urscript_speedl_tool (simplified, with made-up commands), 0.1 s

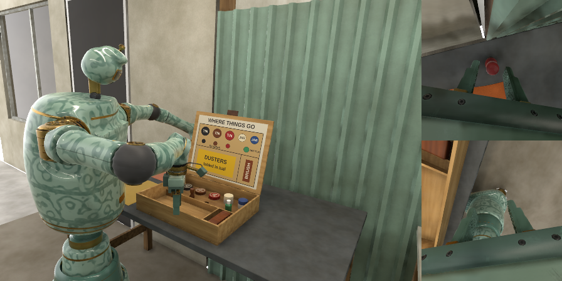R -97 439 855, 1 100 0, 3 0 -100, 53. L -43 544 1684, 23 97 11, 47 -1 -88, 43. Base. Camera 599, 1 23 97, 100 -4 0

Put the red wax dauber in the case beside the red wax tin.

right: speedl(in_tool([0.000, 0.000, 0.000, 0.00, 0.00, 0.00]), a=5)
right: rq_move(131)
left: speedl(in_tool([0.005, 0.001, -0.001, 0.04, -0.02, 0.01]), a=5)
left: rq_move(170)
set_base([0.000, 0.000, 0.00])
